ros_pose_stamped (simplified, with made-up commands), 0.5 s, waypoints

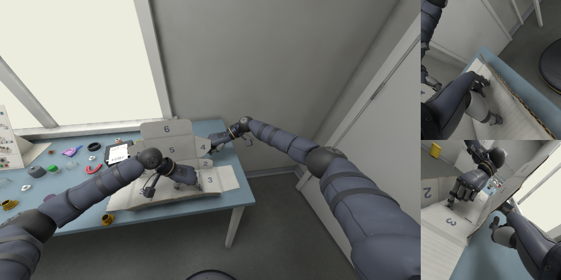R 600 -59 53, -4 33 -94, -9 94 34, 0, tips 30 83 86, 32 137 103, 5 41 64, -10 37 59, -21 38 55. L 455 50 15, 13 1 -99, 12 99 2, 55, tips 11 0 125, 14 -96 126, 6 -43 74, -10 -41 66, -22 -40 59. Base. Camera 132 -10 550, 76 -8 -65, -10 -99 0
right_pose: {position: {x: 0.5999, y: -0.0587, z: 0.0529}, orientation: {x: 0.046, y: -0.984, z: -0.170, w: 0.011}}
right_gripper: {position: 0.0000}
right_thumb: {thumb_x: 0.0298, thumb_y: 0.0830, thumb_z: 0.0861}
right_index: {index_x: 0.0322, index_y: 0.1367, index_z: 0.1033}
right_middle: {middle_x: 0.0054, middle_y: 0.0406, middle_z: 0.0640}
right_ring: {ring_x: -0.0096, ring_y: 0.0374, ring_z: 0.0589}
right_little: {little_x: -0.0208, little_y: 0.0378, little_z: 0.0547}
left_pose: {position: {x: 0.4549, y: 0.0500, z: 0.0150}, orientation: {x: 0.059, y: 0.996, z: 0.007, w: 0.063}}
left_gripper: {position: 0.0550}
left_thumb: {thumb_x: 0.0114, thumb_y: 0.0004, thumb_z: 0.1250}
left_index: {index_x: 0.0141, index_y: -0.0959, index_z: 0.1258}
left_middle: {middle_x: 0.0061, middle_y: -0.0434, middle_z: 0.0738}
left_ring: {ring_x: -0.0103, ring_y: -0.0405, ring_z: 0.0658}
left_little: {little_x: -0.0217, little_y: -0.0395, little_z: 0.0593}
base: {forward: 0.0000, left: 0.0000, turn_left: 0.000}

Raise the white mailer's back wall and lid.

right_pose: {position: {x: 0.6378, y: -0.0989, z: 0.0198}, orientation: {x: -0.051, y: -0.970, z: -0.236, w: -0.015}}
right_thumb: {thumb_x: 0.0298, thumb_y: 0.0831, thumb_z: 0.0859}
right_index: {index_x: 0.0216, index_y: 0.1485, index_z: 0.0903}
right_middle: {middle_x: 0.0055, middle_y: 0.0406, middle_z: 0.0640}
right_ring: {ring_x: -0.0098, ring_y: 0.0377, ring_z: 0.0594}
right_little: {little_x: -0.0206, little_y: 0.0380, little_z: 0.0557}
left_pose: {position: {x: 0.4522, y: 0.0554, z: -0.0011}, orientation: {x: 0.080, y: 0.995, z: 0.006, w: 0.055}}
left_gripper: {position: 0.0540}
left_thumb: {thumb_x: 0.0177, thumb_y: 0.0028, thumb_z: 0.1250}
left_index: {index_x: 0.0182, index_y: -0.0901, index_z: 0.1274}
left_middle: {middle_x: 0.0061, middle_y: -0.0435, middle_z: 0.0739}
left_ring: {ring_x: -0.0104, ring_y: -0.0406, ring_z: 0.0656}
left_little: {little_x: -0.0210, little_y: -0.0396, little_z: 0.0587}
